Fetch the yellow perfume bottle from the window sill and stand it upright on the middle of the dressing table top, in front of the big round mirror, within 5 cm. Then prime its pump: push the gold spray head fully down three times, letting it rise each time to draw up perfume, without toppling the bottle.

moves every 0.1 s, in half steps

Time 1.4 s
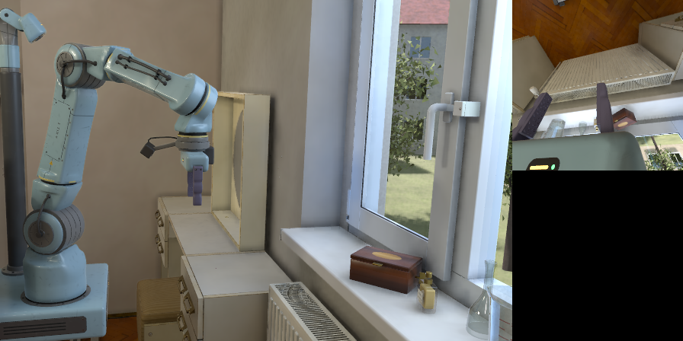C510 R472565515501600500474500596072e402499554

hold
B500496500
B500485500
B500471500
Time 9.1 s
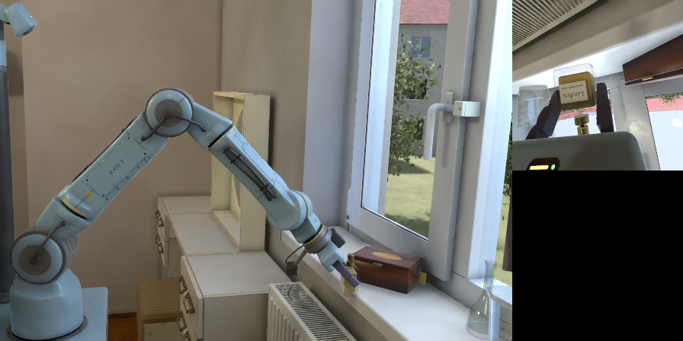C510 R560609523571571502497500600049e458521519

R428502573500488500500
R433502584500490500500
R437502583500490500500
R437504583500490500500
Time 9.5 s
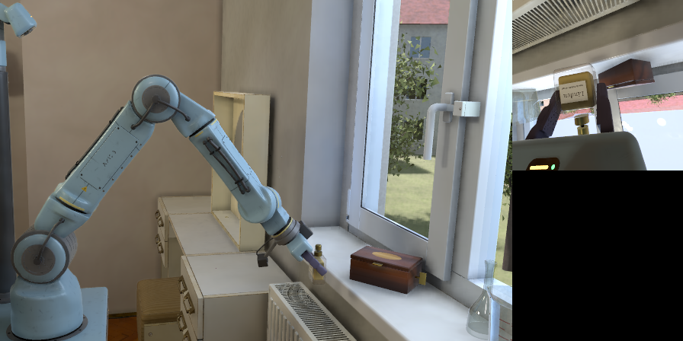C510 R544609539571570508488500599049e450515526

R437504583500488500500e470486534
R436502585500488500500e468486535
R438502584500490500500e468488539
R439502582500490500500
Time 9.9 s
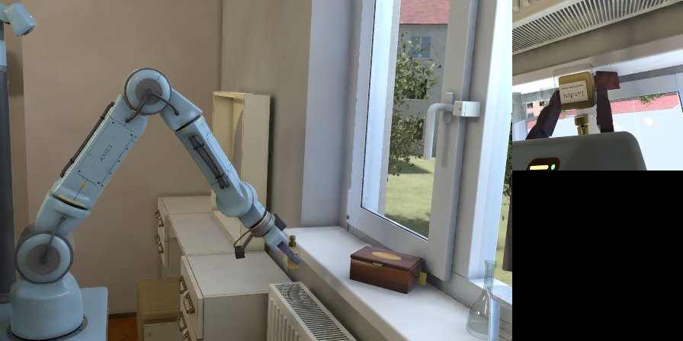C510 R528610560570570514479500598049e443512535

R443504576500490500500
R457502558500492500500
R473500537
R488498517500498500500
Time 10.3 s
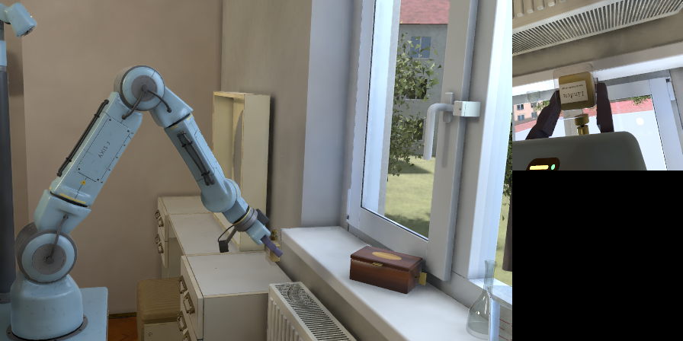C510 R519611573569570518474500597049e437511541

hold
hold
hold
B500503500
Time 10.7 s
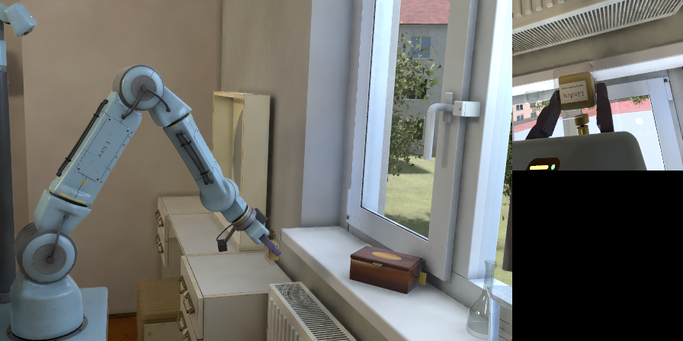C510 R518611574569570519474500596049e437511541

B499508500
B499514500
R498500501 B500520500
B500525500
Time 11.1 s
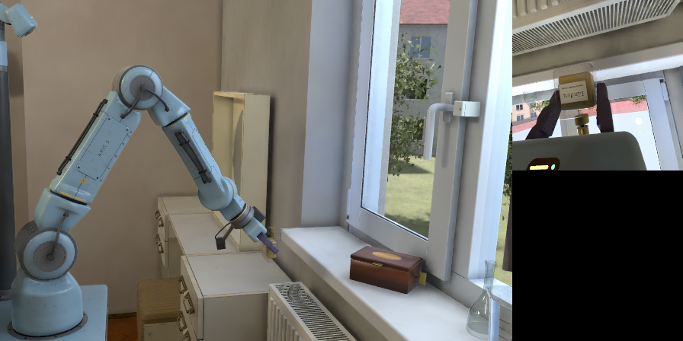C510 R516611579569570519474500596049e436511547

B500531499
B500537499
B499543500
B499547500
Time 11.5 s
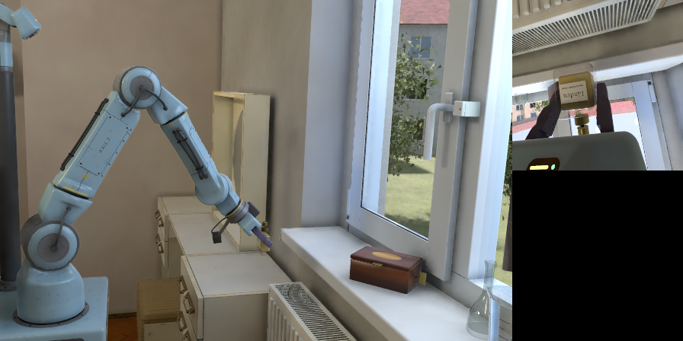C510 R512611594569570519474500596049e431511562

B500550499
B499555499
B499559500
B500561500
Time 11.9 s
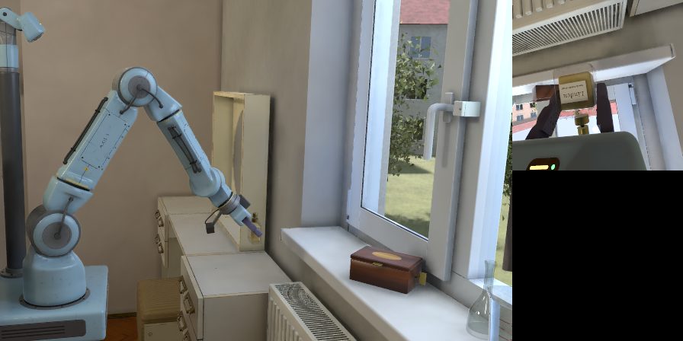C510 R506611614569570519474500597049e425511585

B499565499
B498566499
B499568499
B500569499
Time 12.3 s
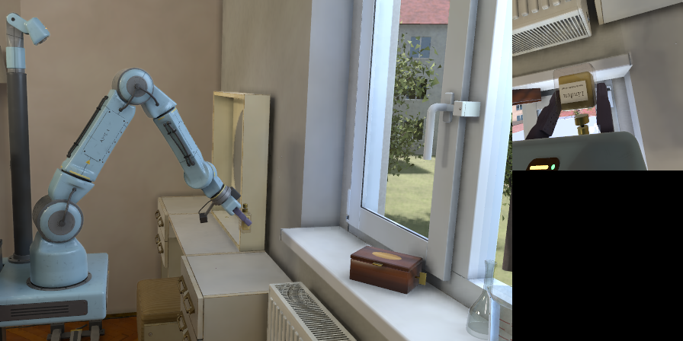C510 R498611645569570518474500597049e417511613

B499570499
B498570500
B499568500
B499569499
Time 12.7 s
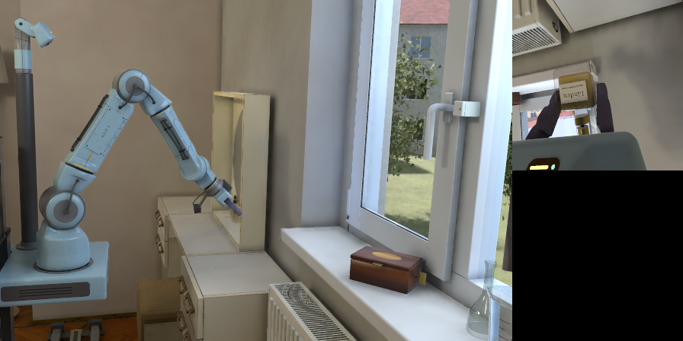C510 R489611675569570518474500597049e409511643

B498566499
B499565499
B499563500
B499560500
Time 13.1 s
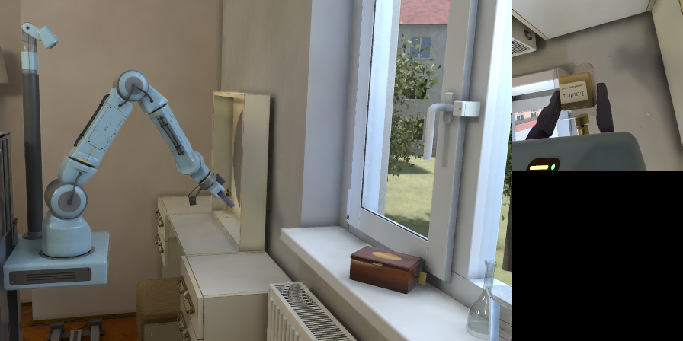C510 R483611699569570518475500597049e401511671

B499555499
B499551499
B499548499
B499542500
